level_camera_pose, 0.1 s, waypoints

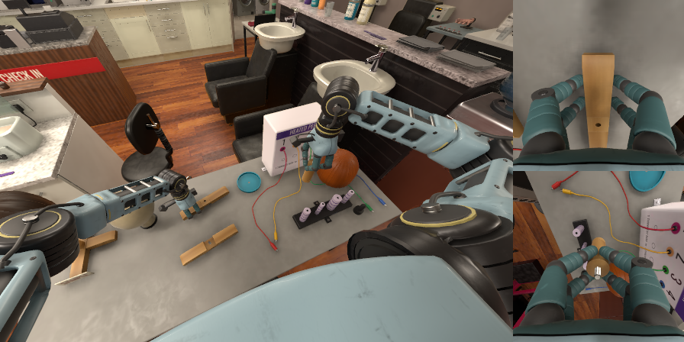R 175 417 336, 0 100 0, -21 0 98, 1, tips 19 -8 130, 19 9 129, -19 8 129, -19 -9 130. L -277 692 310, 0 100 0, -59 0 81, 34, tips 19 25 131, 19 -26 131, -19 -26 131, -19 25 131. Base. Camera 709, 0 80 60, 100 0 0
R544604334500600500479500598001t500500500i500500500m500500500r500500500 L431673327500600500441500581034t500500500i500500500m500500500r500500500 B500500500

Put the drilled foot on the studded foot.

R544604334500600500480500598000t499504498i500489495m500489495r500511495 L431673328500600500441500581016t500478491i500533485m500534485r500468486
